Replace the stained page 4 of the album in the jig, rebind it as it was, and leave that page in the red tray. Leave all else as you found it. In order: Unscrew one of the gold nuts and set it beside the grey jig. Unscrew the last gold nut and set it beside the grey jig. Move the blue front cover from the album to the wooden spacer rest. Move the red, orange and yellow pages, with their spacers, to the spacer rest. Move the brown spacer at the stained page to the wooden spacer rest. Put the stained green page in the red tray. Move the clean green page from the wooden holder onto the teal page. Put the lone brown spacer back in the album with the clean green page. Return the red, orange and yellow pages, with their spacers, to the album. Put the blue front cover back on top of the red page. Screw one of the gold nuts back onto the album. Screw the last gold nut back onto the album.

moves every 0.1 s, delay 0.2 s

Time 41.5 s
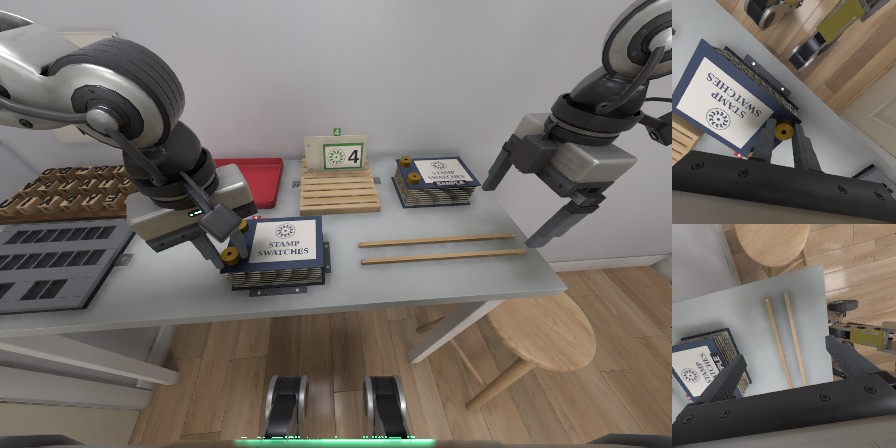C549 R564561308500600500506500400110e616505258 L458568294500600500434500425023e392489275 E500549

L500500500500449500510
L500500500500469500509
L500500500500489500500
hold
hold
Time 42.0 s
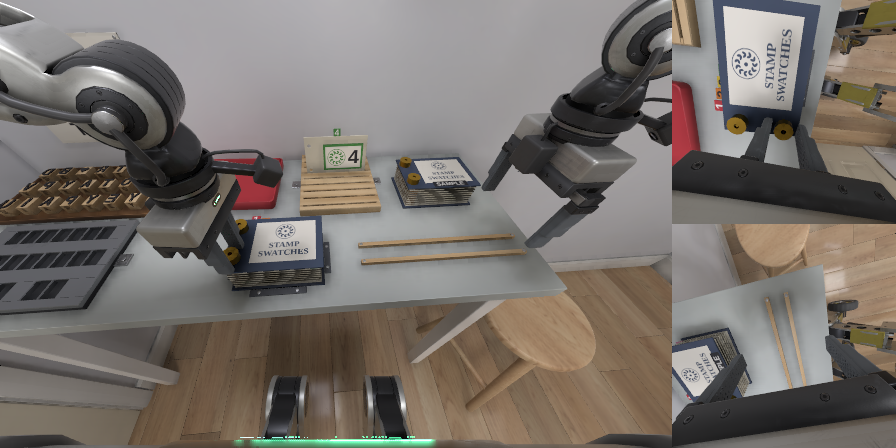C549 R564561308500600500506500400110e616505258 L458568294500600500497500400032e394485274 E500549

hold
hold
L500499500500523500500
L500500500500546500500
L499500500500554500500e495511503
L499500500500554500500
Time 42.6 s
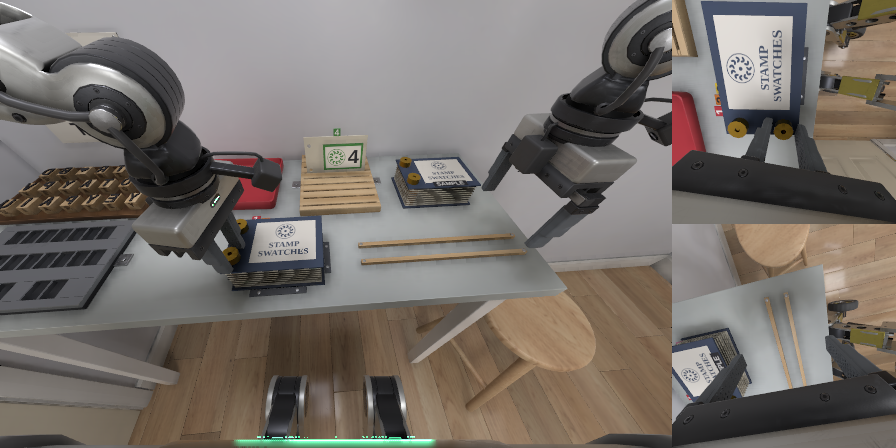C549 R564561308500600500506500400110e616505258 L458568294500600500465500406032e393487275 E500549

L500500500500554500500
L500500500500555500500
L500500500500555500500e497508503
L500500500500554500500
L500500500500554500500
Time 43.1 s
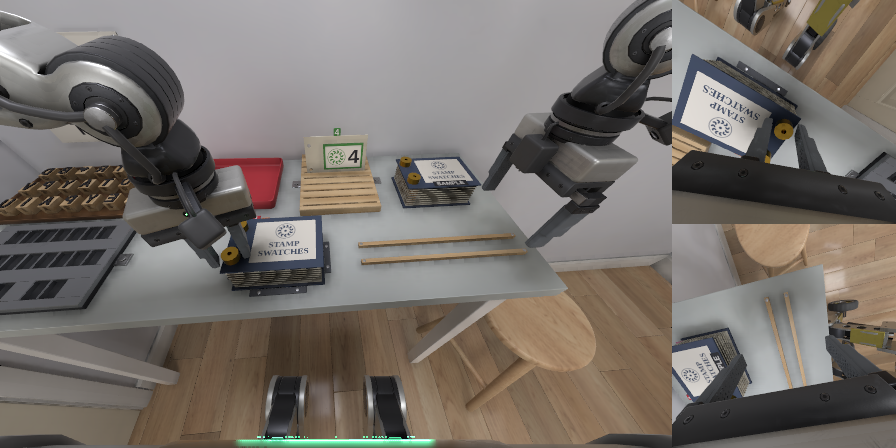C549 R564561308500600500506500400110e616505258 L458568294500600500402500482032e390493277 E500549

L500501500500555500500
L500501500500555500500e498507502
L500500500500554500500
L500499500500554500500
L500500500500555500500e498507502
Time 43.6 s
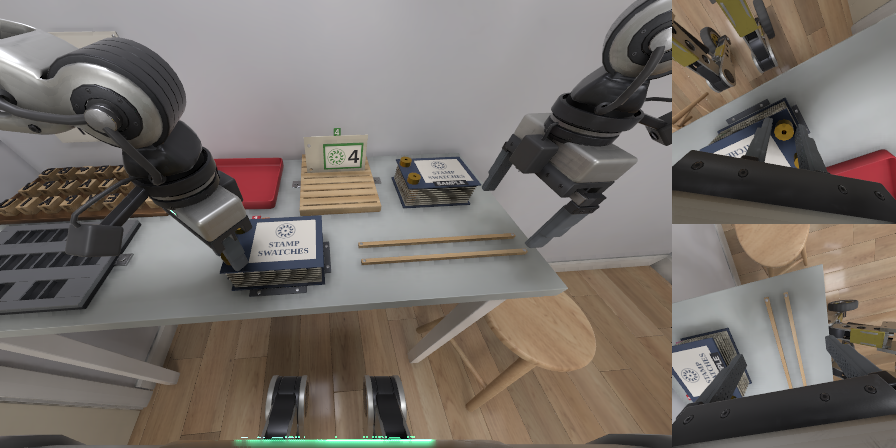C549 R564561308500600500506500400110e616505258 L458567294500600500442500581032e389498278 E500549

L499500500500555500500
L500500500500554500500
L500500500500554500500e498506502
L500500500500554500500
L500500500500555500500
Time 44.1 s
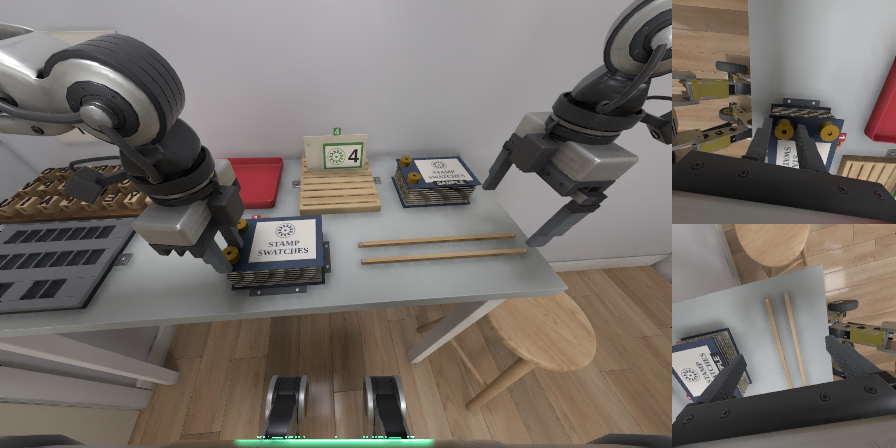C549 R564561308500600500506500400110e616505258 L458567294500600500539500592032e388502279 E500549

L500501500500555500500e499505501
L500501500500554500500
L500500500500554500500
L500500500500555500500e498505501
L500500500500555500500
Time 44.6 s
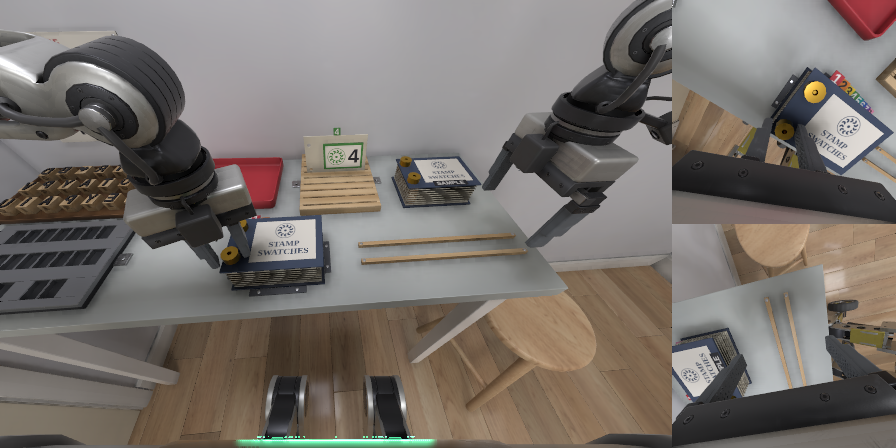C549 R564561308500600500506500400110e616505258 L458568294500600500597500524032e387505280 E500549

L500500500500554500500
L499500500500554500500e500505501
L499500500500554501500
L500500500500551501500
L501500500500532500500
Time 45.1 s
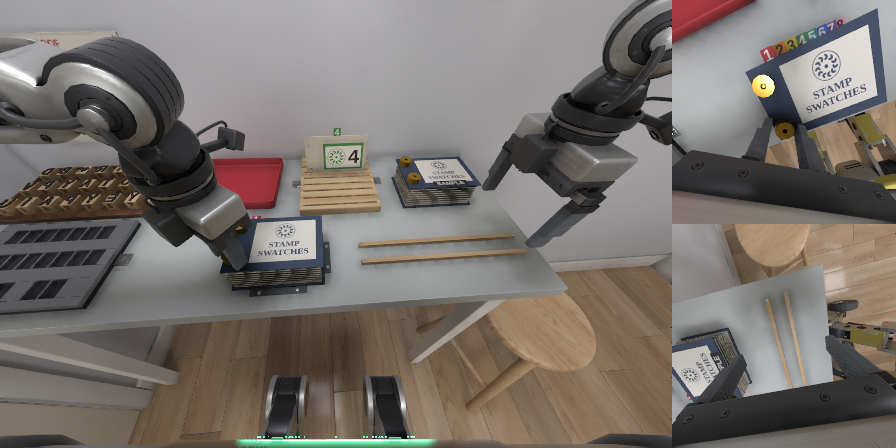C549 R564561308500600500506500400110e616505259 L457568294500600500571500429032e386509281 E500549

L500500500500511500500
hold
L500500500500500500480
hold
hold
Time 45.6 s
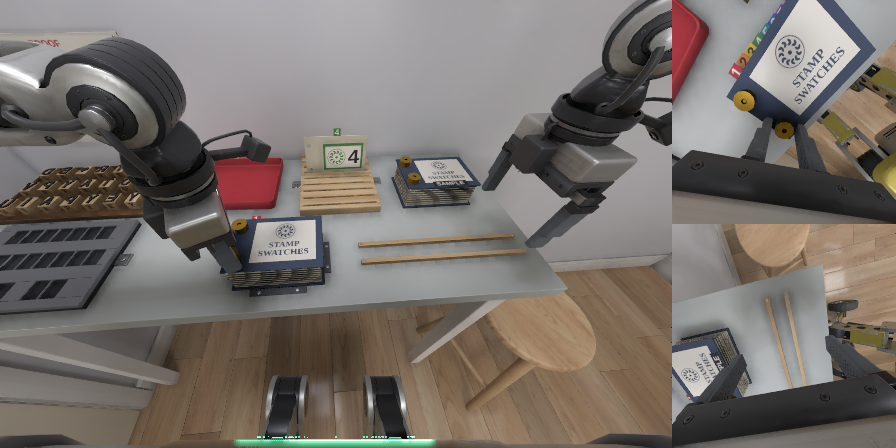C549 R564561308500600500506500400110e616505258 L457568294500600500548500412024e387510281 E500549

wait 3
L500500500500477500500e499495498
L500500500500454500500
L500500500500446500500
L500500500500446500500e499494498
L500500500500446500500
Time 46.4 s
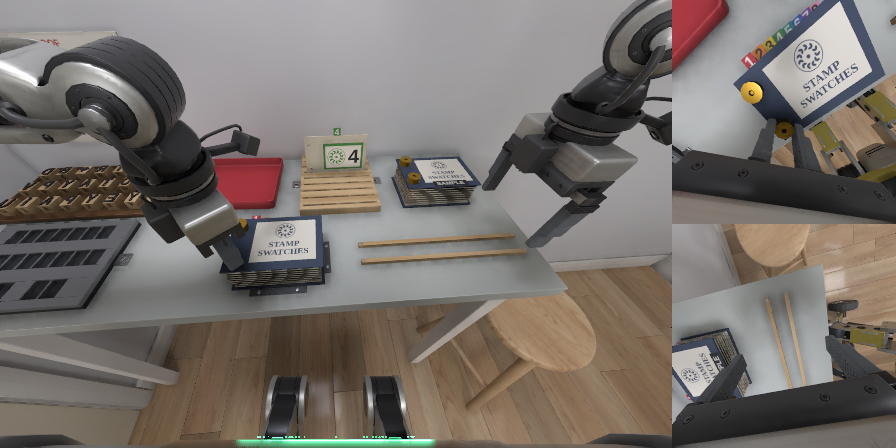C549 R564561308500600500506500400110e616505258 L457568294500600500586500449024e387508281 E500549

L499500501500445500500e499493497
L499500501500445500500
L500500501500445500500
L499500501500446500500e500493497
L499500500500446500500
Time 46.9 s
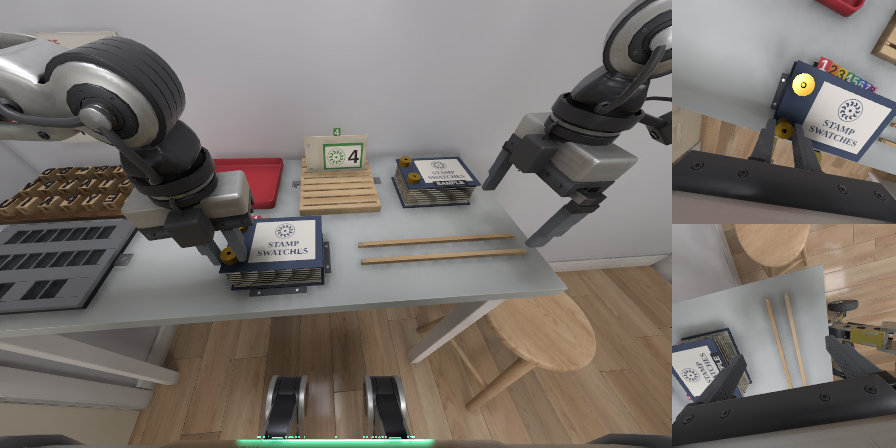C549 R564561308500600500506500400110e616505259 L458568294500600500592500538024e387505280 E500549

L499500500500445500500
L499500500500445501500e502491498
L499500500500446501500
L499500500500446501500
L498499500500445500500e500492496
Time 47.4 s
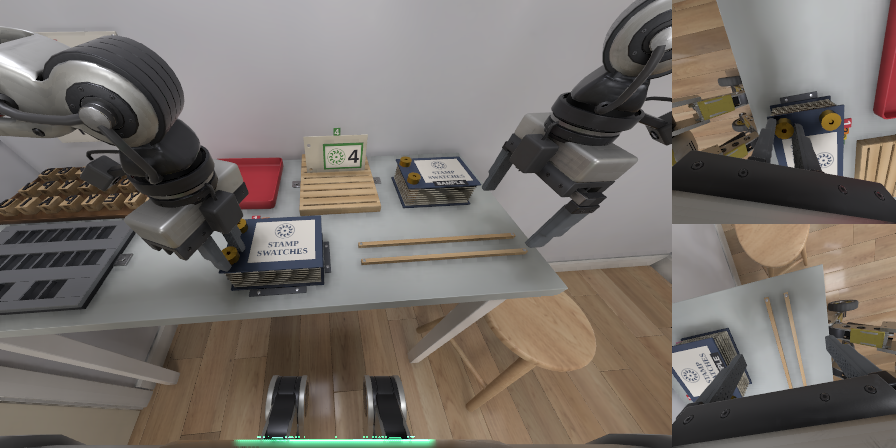C549 R564561308500600500506500400110e616505258 L458568294500600500515500599023e388501279 E500549

L498499499500445500500
L499500499500445501500
L499500499500446501500e504490498
L499499499500446501500
L499499499500445500500
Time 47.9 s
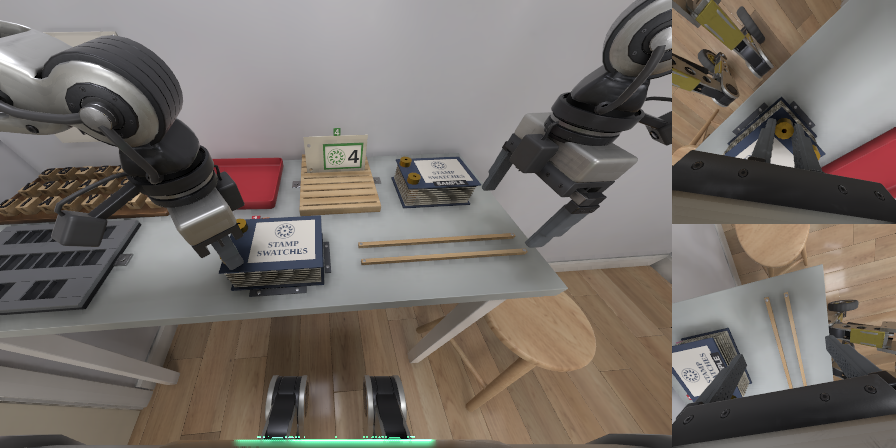C549 R564561308500600500506500400110e616505258 L458568294500600500423500564023e389497278 E500549

L499499499499445500500e503490496
L499499499499446500500
L500499499500446501500
L500500499500446501500e505489497
L500500499500445500500
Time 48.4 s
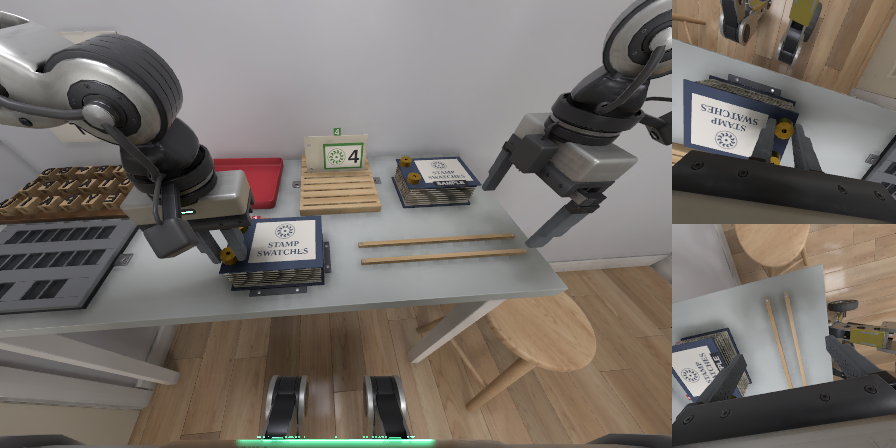C549 R564561308500600500506500400110e616505258 L457567294500600500409500458023e391492276 E500549

L500500499500445500500
L500500500500446500500e506487496
L500499500500450500500
L500497500500468500500
L500496500
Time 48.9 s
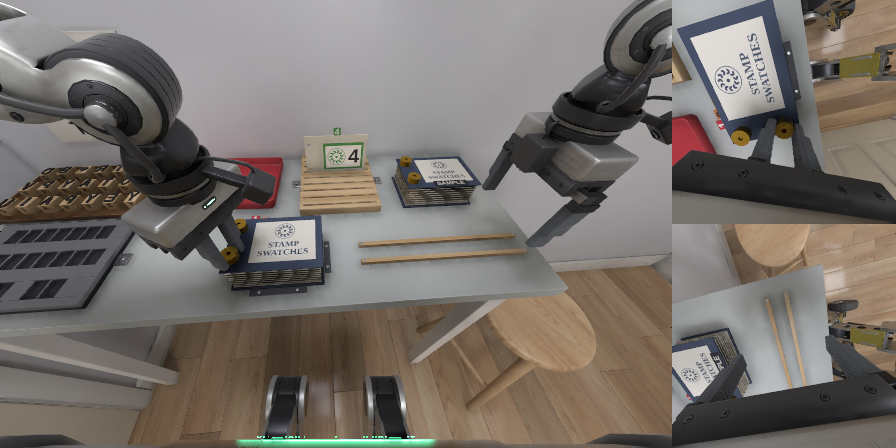C549 R564561308500600500506500400110e616505258 L457567294500600500479500402023e394485274 E500549

L500497500500498500500
hold
hold
hold
hold
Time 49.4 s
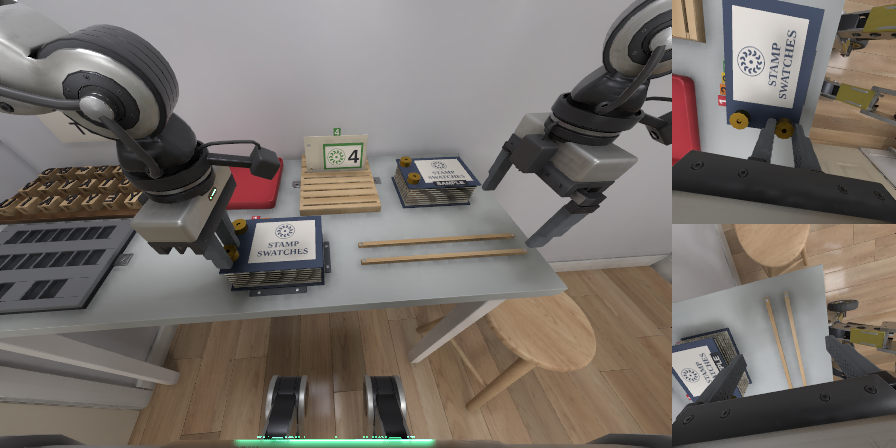C549 R564561308500600500506500400110e616505258 L457566294500600500498500400023e394485273 E500549

L501494500500508500500
L504490500500518500500
L515492502500530500500
L527497502500540500500
L534500502500544500500e527499524
L535500502500545499500e529500523
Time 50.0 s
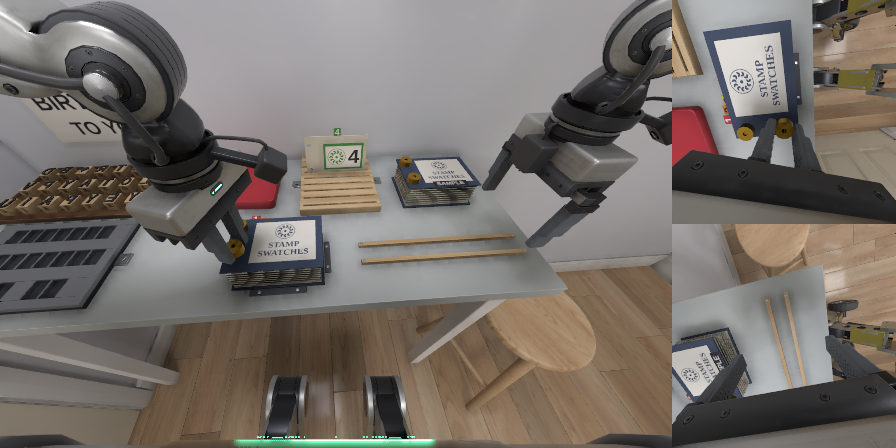C549 R564561308500600500506500400110e616505258 L464563294500600500456500410024e398485277 E500549

L534500502500545499500
L534500502500545500500
L534500503500545500500
L534500503500546500500
L533500502500546499500
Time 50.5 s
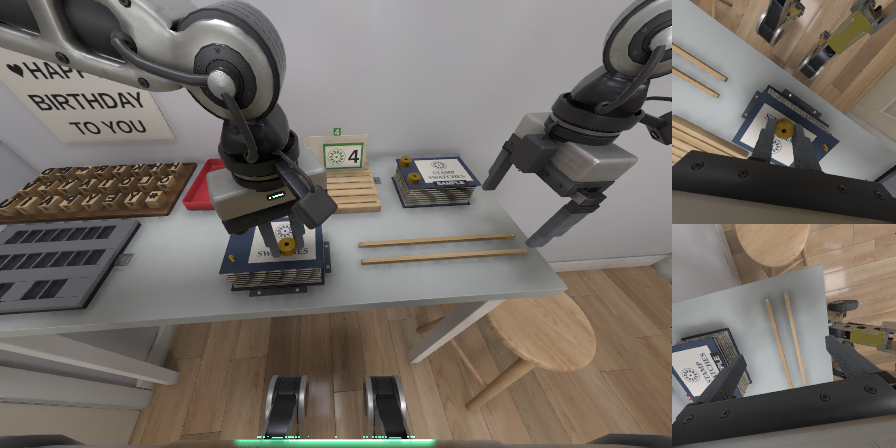C549 R564561308500600500506500400110e616505258 L485563295499600500402499482024e414487290 E500549

L533500502500545499500
L531503502500545500500
L527507501500545500500e526512512
L517515501500545500500e517515510
L508523501500546499500e508520510
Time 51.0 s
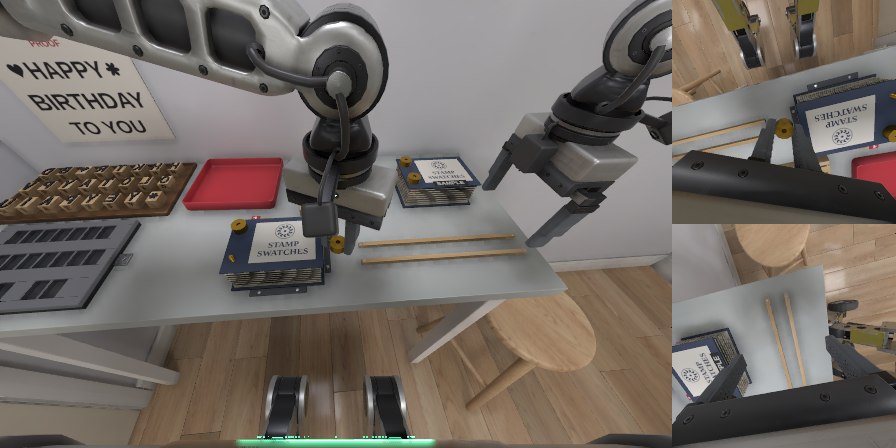C549 R564561308500600500506500400110e616505258 L500565296499600500417500556024e430494298 E500549

L502528501500545499500
L500528500500543500500
L500523499500535500500
L500518499500526500500
L500513500500514500500
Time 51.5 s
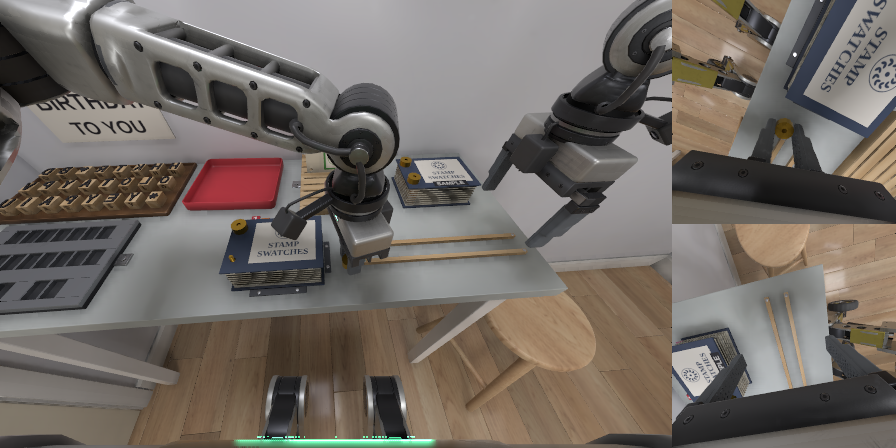C549 R564561308500600500506500400110e616505258 L502578296500600500482500598023e433505303 E500549

L500509500500504500516
L500504500
hold
hold
hold
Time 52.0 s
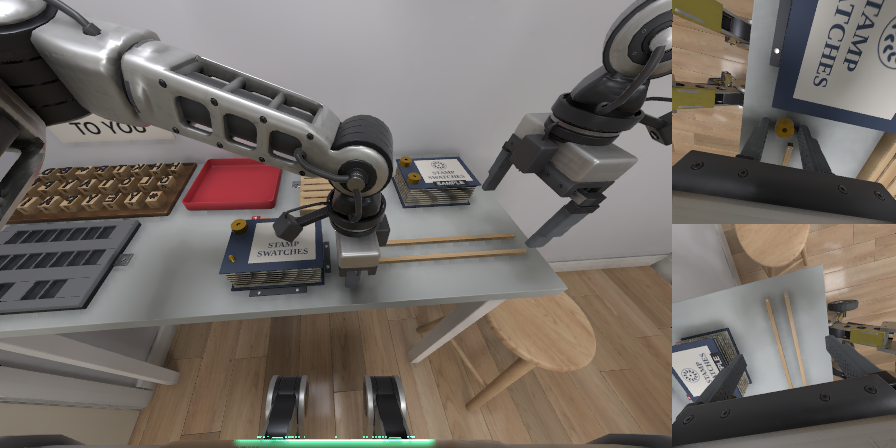C549 R564561308500600500506500400110e616505258 L502582296500600500495500600039e433508304 E500549

hold
L500485500
L499469501
L498459501
L494457502500503500500
L481467505500515500500
L467482509500528500500
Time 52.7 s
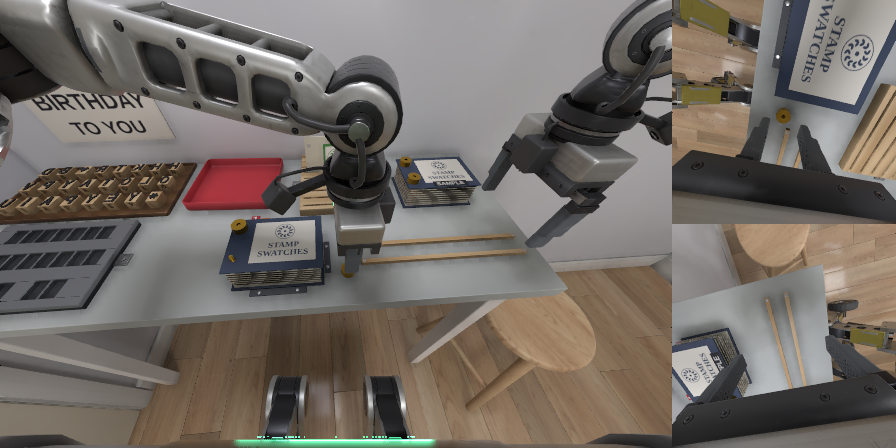C549 R564561308500600500506500400110e616505259 L500564297500600500499500600039e429501301 E500549

L456493512500537500500e456506489
L450498513500541500500
L448499514500542501500
L449500514500542501500
L452501513500539501500
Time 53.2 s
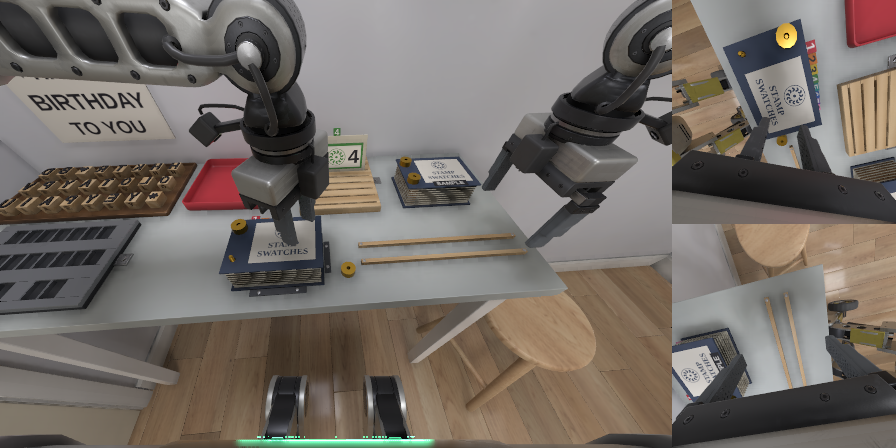C549 R564561308500600500506500400110e616505258 L477561303500600500559499581040e405505294 E500549

L458501511500534501500
L469500509500526500500
L479500506500518500500
L490500503500509501500
hold
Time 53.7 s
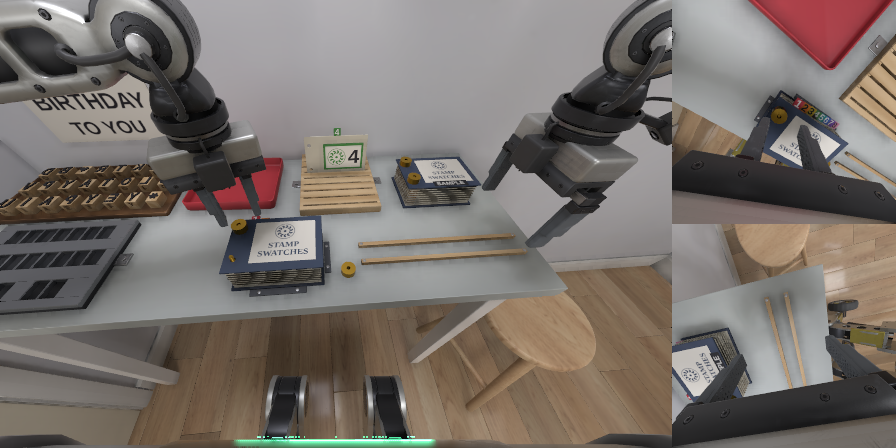C549 R564561308500600500506500400110e616505258 L457561309501600500593499537039e389512285 E500549

hold
hold
hold
L500507499499500500496
L500514499
L499514500
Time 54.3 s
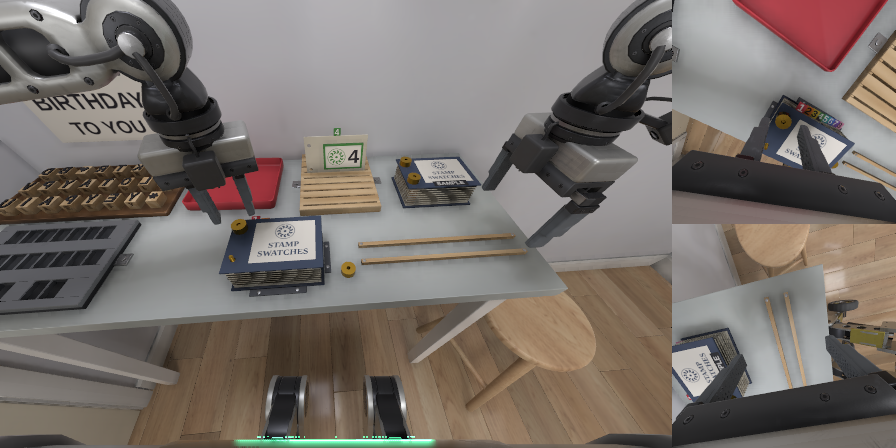C549 R564561308500600500506500400110e616505258 L457561309500600500594500535039e389512285 E500549

L500511500e498501499
L500509500
L500507500
L500505500
hold
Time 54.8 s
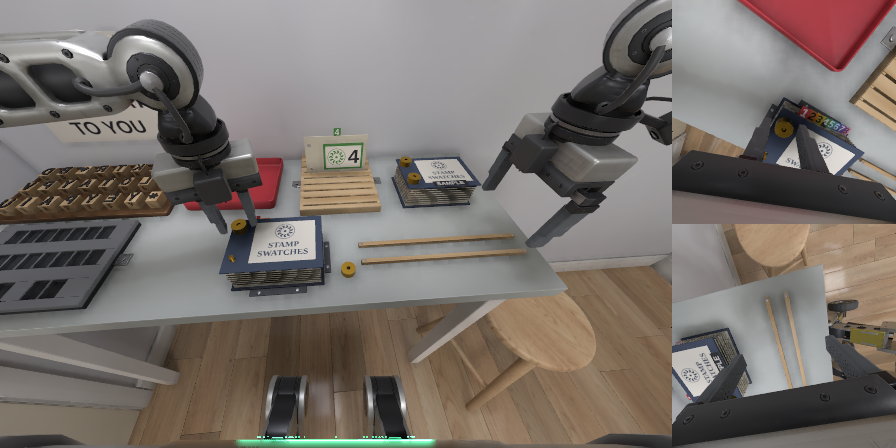C549 R564561308500600500506500400110e616505258 L457568309500600500594500535035e389514285 E500549

hold
L500499500500500500477
hold
L500500500
hold
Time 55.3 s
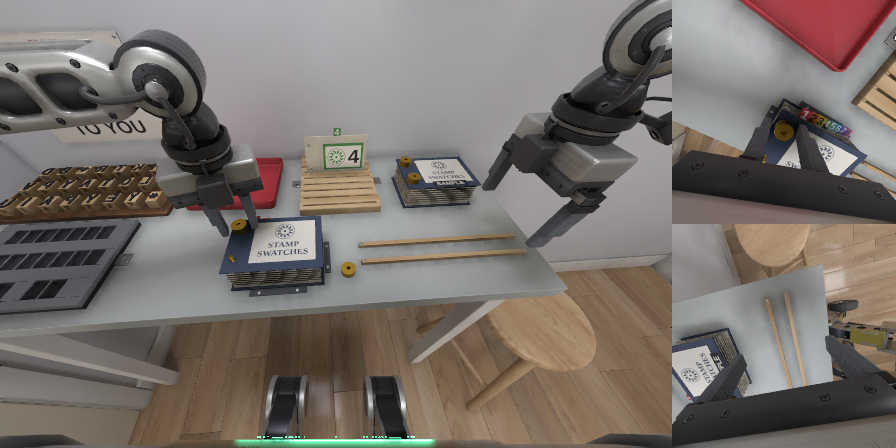C549 R564561308500600500506500400110e616505258 L457569309500600500594500535024e389514285 E500549

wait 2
L500500500500478500500
L500500500500456500500
L500500500500447500500
L500500501500447500500e501494499
L501500501500447500500
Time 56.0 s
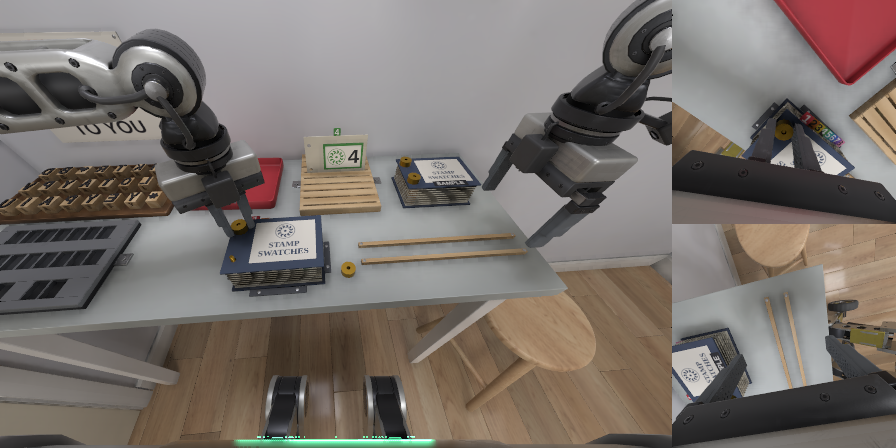C549 R564561308500600500506500400110e616505259 L457569309500600499572500570023e389514285 E500549

L501500500501447500500
L500500500501447500500
L500500500500448500500e500495499
L500500500500448500500
L500500500500447500500
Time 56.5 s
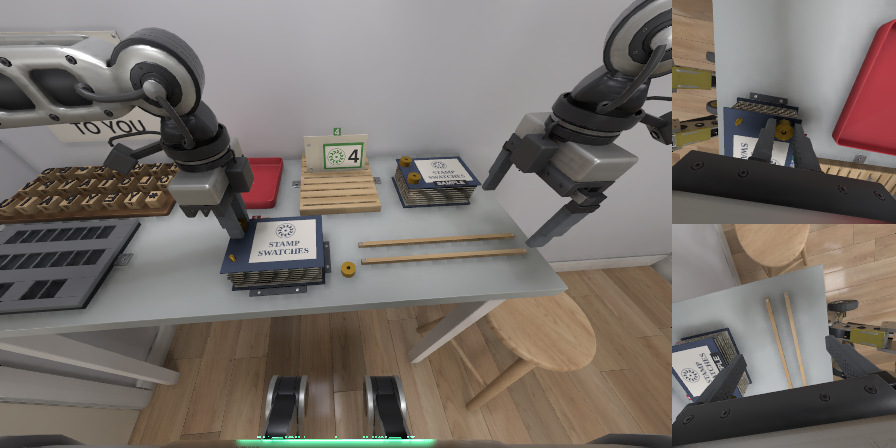C549 R564561308500600500506500400110e616505258 L457569309500600500471500596023e389512284 E500549

L500500500500447500500e501494499
L500500501500447500500
L500500501500447500500
L500500501500447501500
L499500500500447501500e502493499
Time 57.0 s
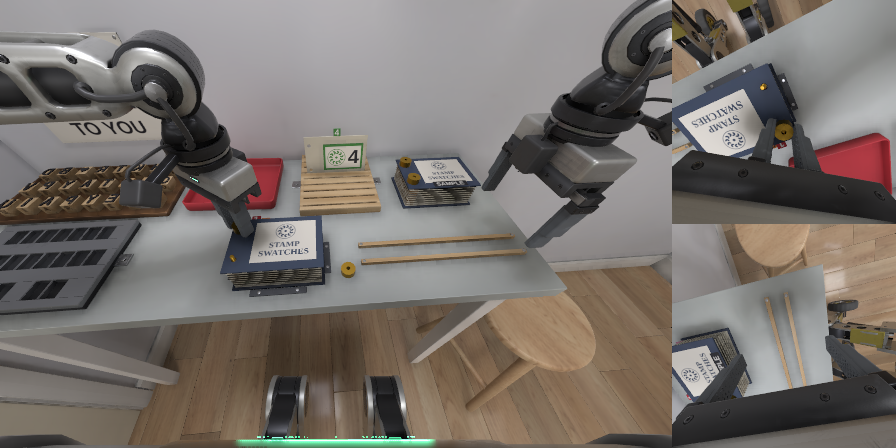C549 R564561308500600500506500400110e616505259 L457569309501600500407501537023e389509284 E500549

L499500500500447500500
L499500500500448501500
L500500501500448501500e502493500
L500500500500447500500
L500500500500447500500
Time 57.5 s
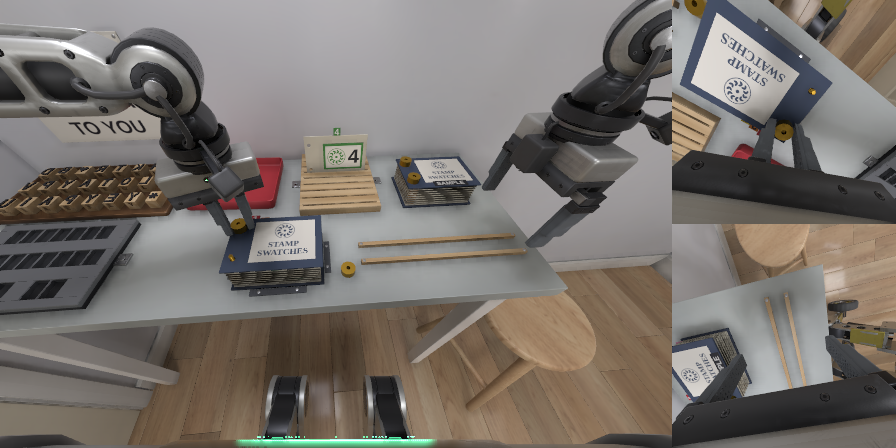C549 R564561308500600500506500400110e616505258 L457568309500600500418500442023e390506283 E500549

L499500500500447500500e503493499
L499500500500451500510
L499500500500470500509
L500500500500489500500
hold
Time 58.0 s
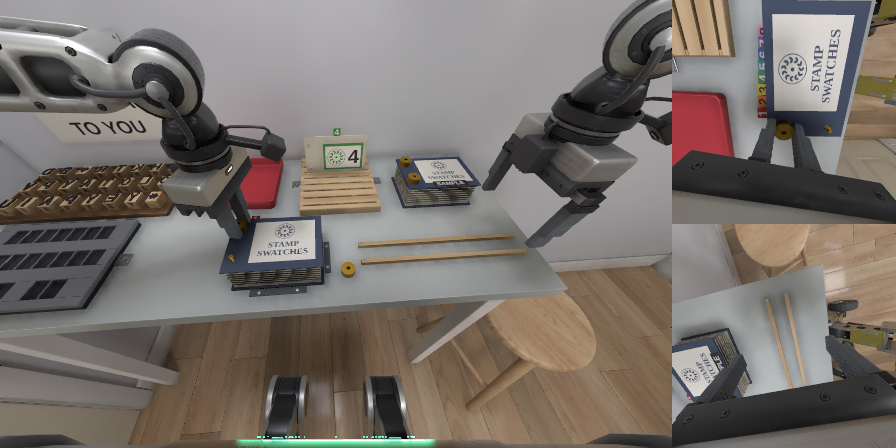C549 R564561308500600500506500400110e616505258 L457569309500600500498500400033e390503283 E500549

hold
hold
L500500500500523500500
L500500500500546500500
L500500500500554500500
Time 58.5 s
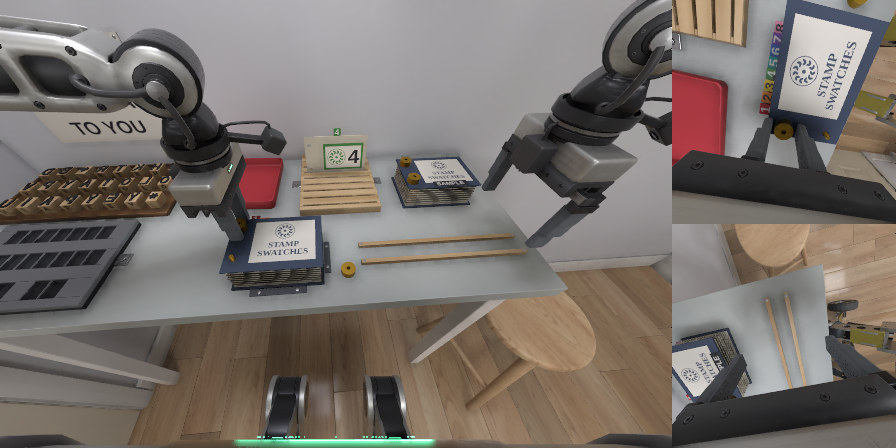C549 R564561308500600500506500400110e616505258 L457569309500600500488500401032e390504283 E500549

L500500500500554500500e500503501
L500500500500554500500
L500500500500554500500
L500500500500554500500
L500500500500554500500
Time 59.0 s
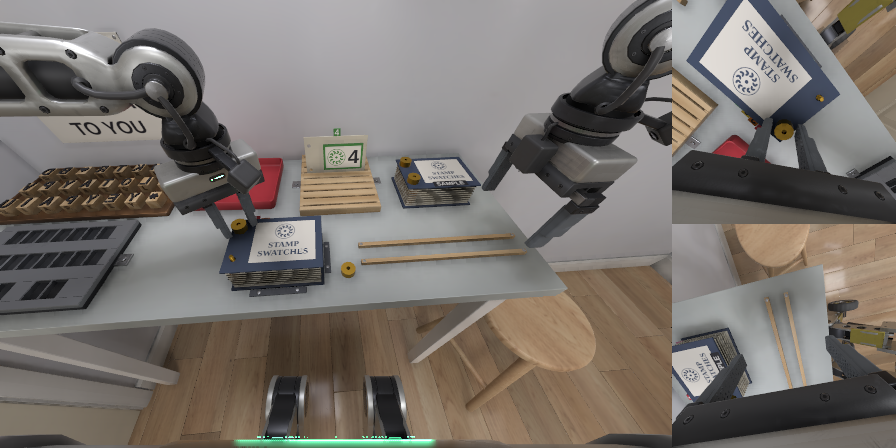C549 R564561308500600500506500400110e616505258 L457569309500600500409500458032e389507283 E500549

L500500500500554500500e499503500
L500500500500554500500
L500500500500554500500
L500500500500554500500
L500500500500554500500e498503500
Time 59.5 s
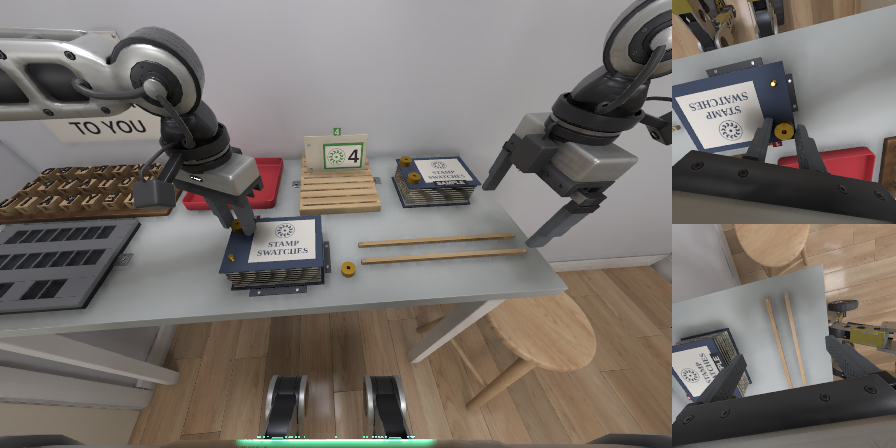C549 R564561308500600500506500400110e616505258 L457568309500600500417500555032e389510284 E500549

L500500500500555500500
L500500500500554500500
L500500500500554500500
L500500500500554500500e500501500
L500500500500554500500
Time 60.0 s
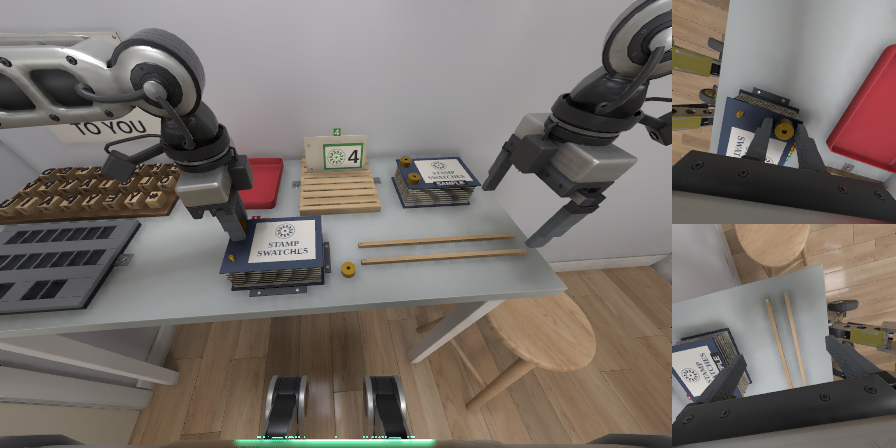C549 R564561308500600500506500400110e616505258 L457568309500600500514500599032e389513285 E500549

L500500500500554500500
L500500500500554500500
L500500500499554500500
L500500500500554500500e501502501
L500501500500555500500
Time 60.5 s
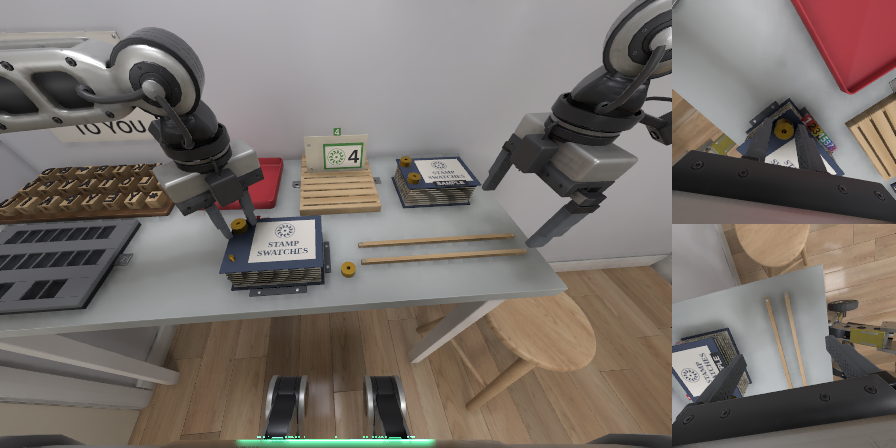C549 R564561308500600500506500400110e616505258 L457568309500600500587500549032e389515285 E500549

L500500500500555500500
L500500500500554500500
L500500500500554500500e500500500
L500500500500554500500
L500500500500550500480
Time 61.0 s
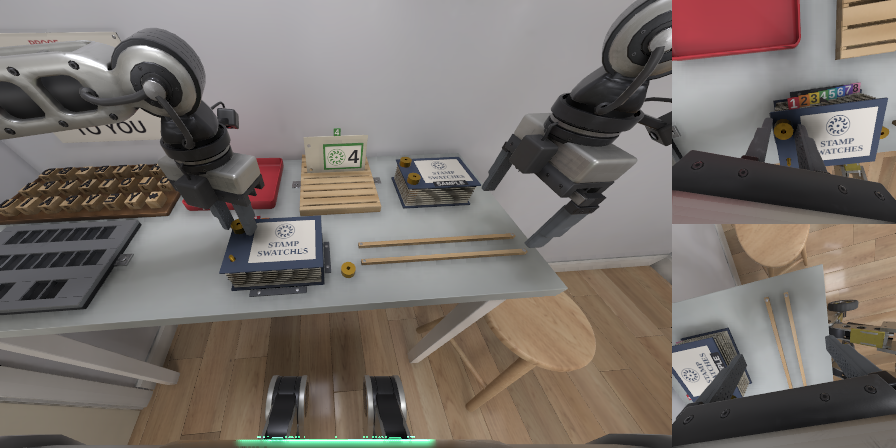C549 R564561308500600500506500400110e616505258 L457569309500600500587500451032e389516285 E500549

L500500500500531500500
L500500500500508500500
L500500500500479500500
L500500500500457500500
L500500500500447500500e500495499
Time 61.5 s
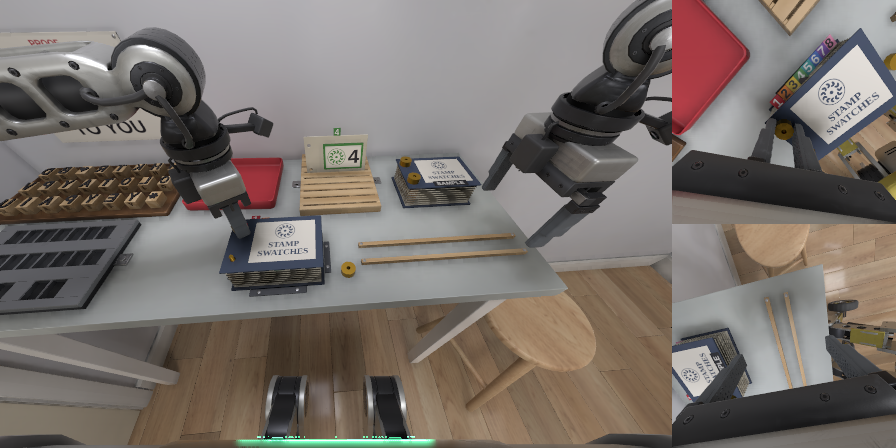C549 R564561308500600500506500400110e616505258 L457568309500600500566500425024e389517285 E500549

L500500500500445500500
L500500500500445500500
L500500500500446500500e500495499
L500500500500446500500
L500500500500445500500
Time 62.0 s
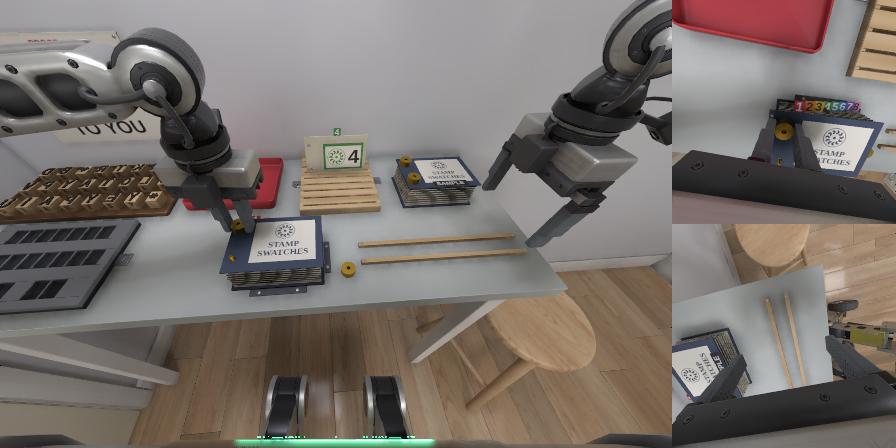C549 R564561308500600500506500400110e616505258 L457568309500600500599500516024e389515285 E500549

L500500500500445500500
L500500500500446500500e501494499
L500500500500446500500
L500500500500445500500
L500500500500445500500
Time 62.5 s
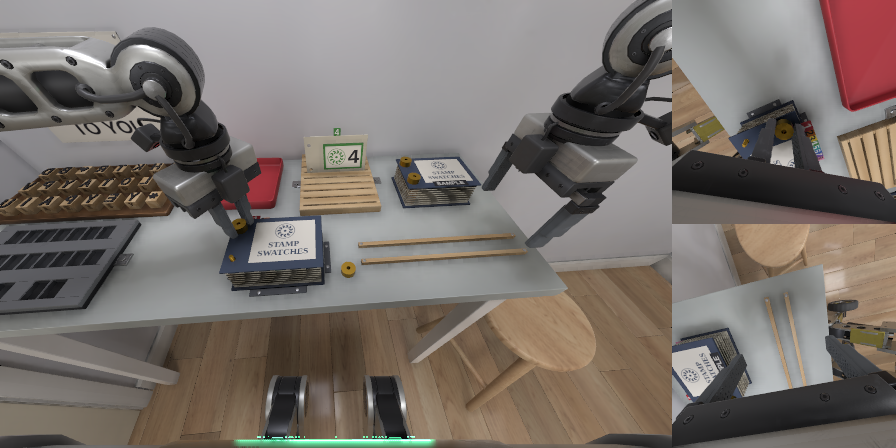C549 R564561308500600500506500400110e616505258 L457568309500600500538500593024e389513285 E500549

L500500500500446500500e501493499
L500500500500446500500
L500500500500445500500
L500500500500445500500
L500499500500446500500e501494499
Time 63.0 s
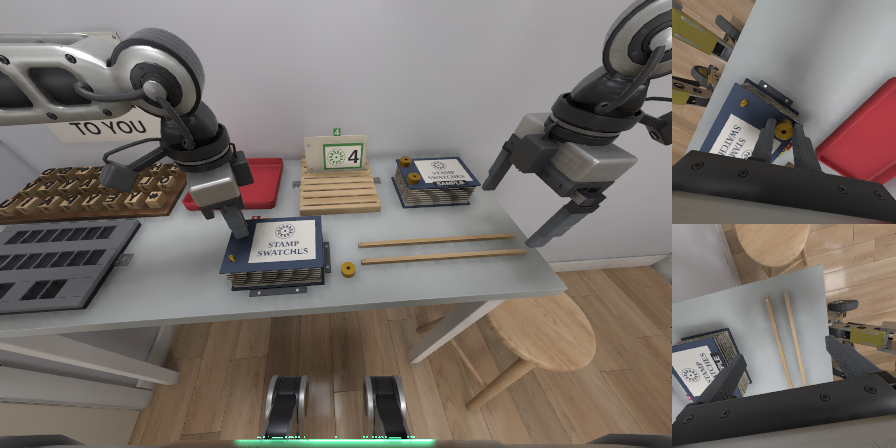C549 R564561308500600500506500400110e616505258 L457568309500600500440500580024e389511284 E500549

L500499500500446500500
L500499500500445500500
L500499500500445500500e502493499
L500499500500445500500
L500499500500446500500
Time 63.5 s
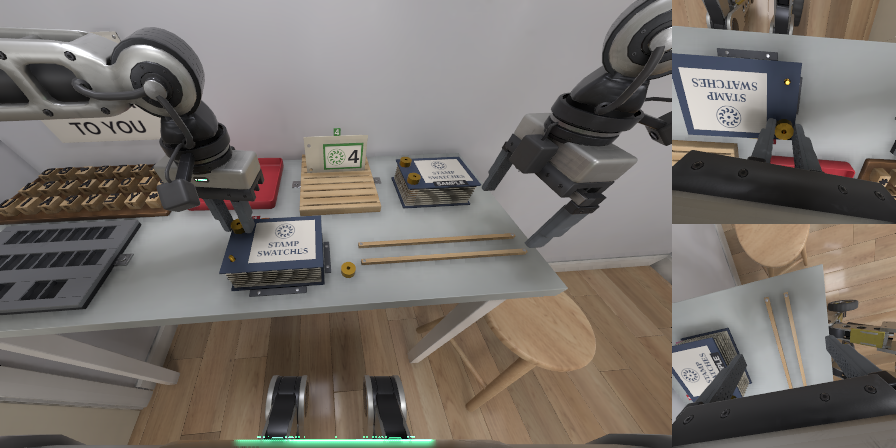C549 R564561308500600500506500400110e616505258 L457568309500600500401500490024e389508284 E500549

L500500500500446500500
L500499500500445500500e503492499
L500499500500445500500
L500499500500446500500
L500499500500449500510
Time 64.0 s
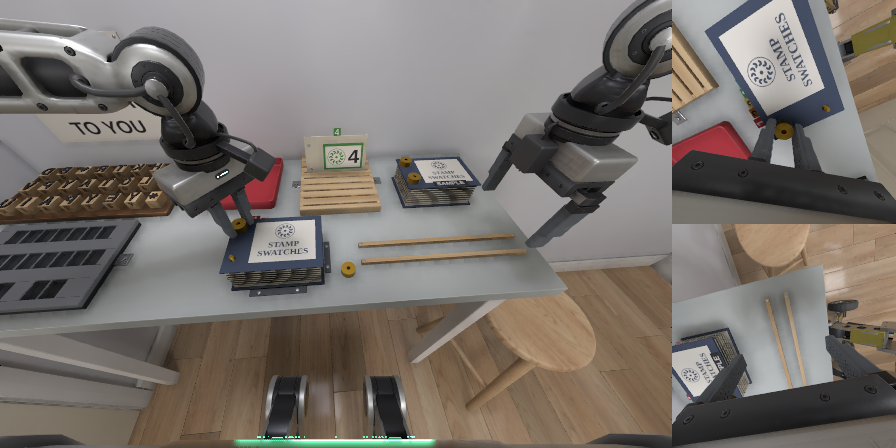C549 R564561308500600500506500400110e616505258 L457568309500600500467500406024e390504283 E500549

L500500500500468500508
L500500500500489500500
hold
hold
hold
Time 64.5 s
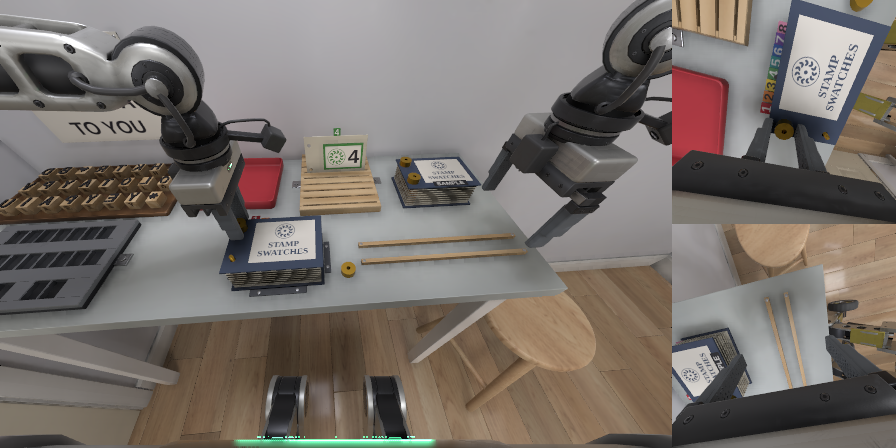C549 R564561308500600500506500400110e616505258 L457568309500600500505500400032e390503283 E500549

hold
L500500500500523500500e500500500
L500500500500545500500
L500500500500553500500
L500501500500554500500
L500501500500555500500e499504501
L500500500500555500500
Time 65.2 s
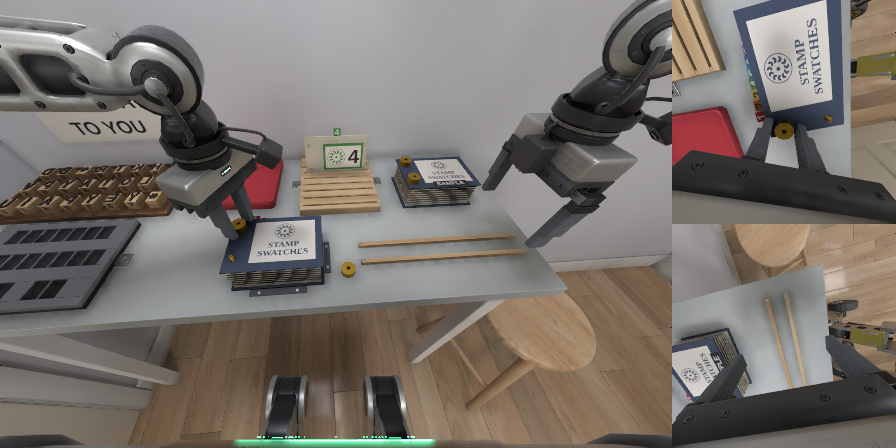C549 R564561308500600500506500400110e616505258 L457568309500600500436500423032e390506283 E500549

L500500500500555500500
L500500500500554500500
L500500500500554500500
L500500500500554500500e499503500
L500500500500555500500
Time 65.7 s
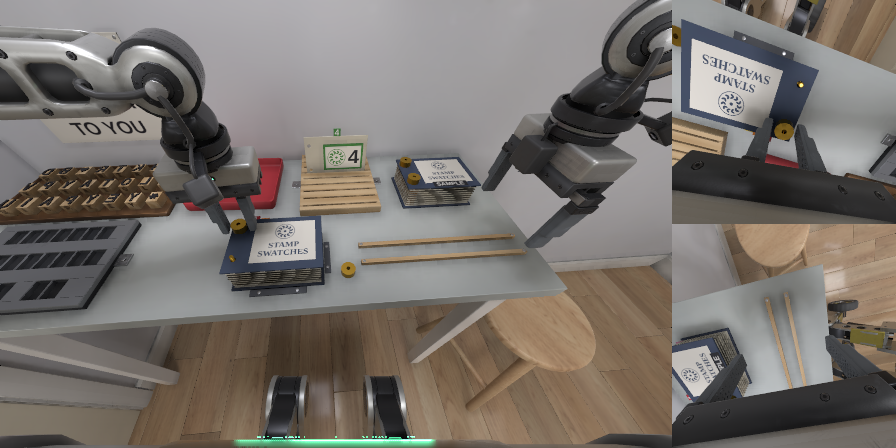C549 R564561308500600500506500400110e616505258 L457568309500600500400500505032e389509284 E500549

L500500500500555500500
L500501500500554500500
L500500500500554500500e499503500
L500500500500554500500
L500500500500554500500
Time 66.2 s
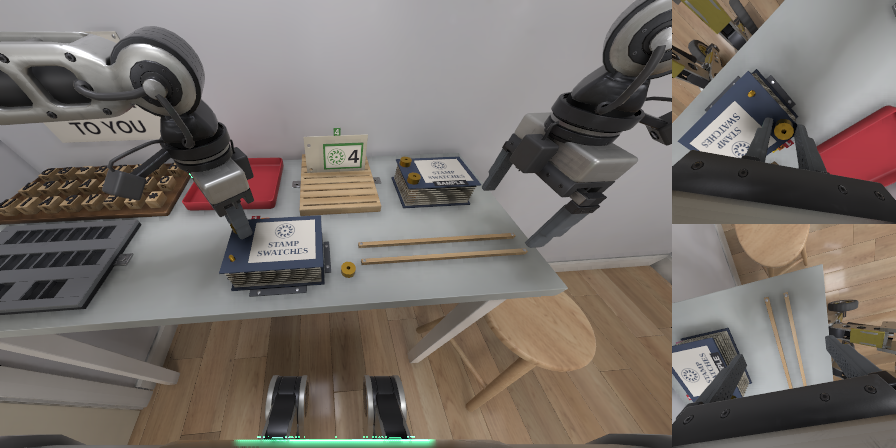C549 R564561308500600500506500400110e616505258 L457568309500600500453500588032e389511284 E500549

L500500500500555500500e500503501
L500500500500555500500
L500500500500554500500
L500501500500554500500
L500501500500555500500e500501500
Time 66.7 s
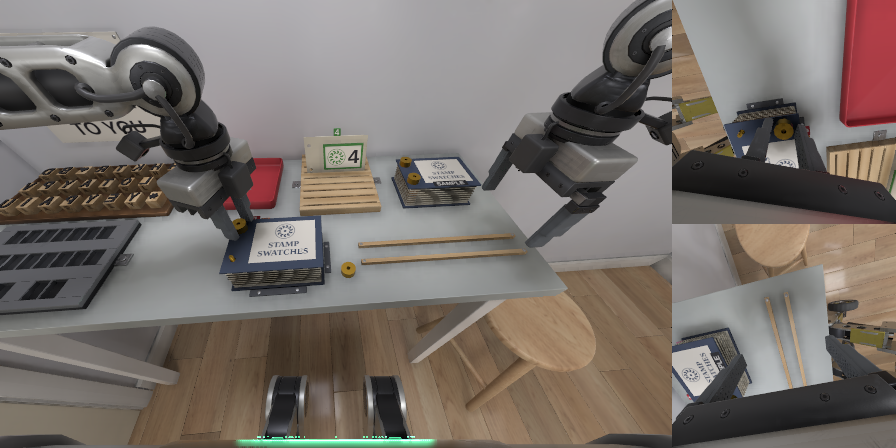C549 R564561308500600500506500400110e616505259 L457568309500600500559500581032e389514285 E500549

L500500500500555500500
L500499500500554500500
L500500500500554500500
L500501500500554500500
L500500500500554500500e501502501
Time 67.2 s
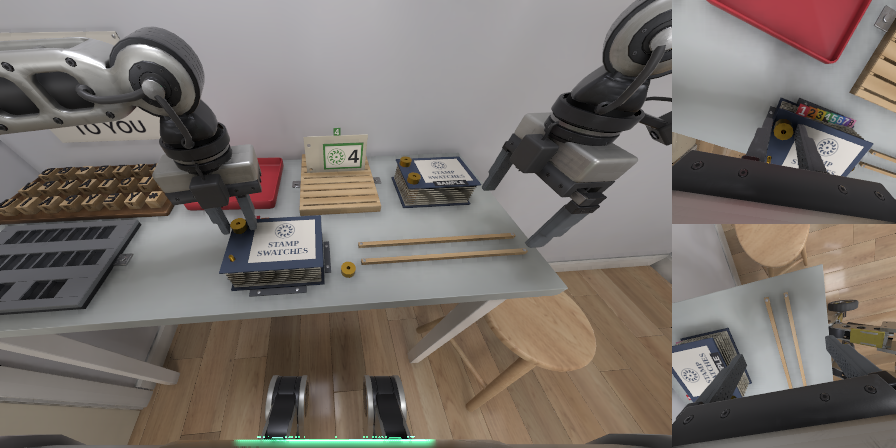C549 R564561308500600500506500400110e616505258 L457568309500600500600500501032e388516285 E500549

L499500500500555501500
L500500500500551501500
L500500500500532500500
L500500500
hold
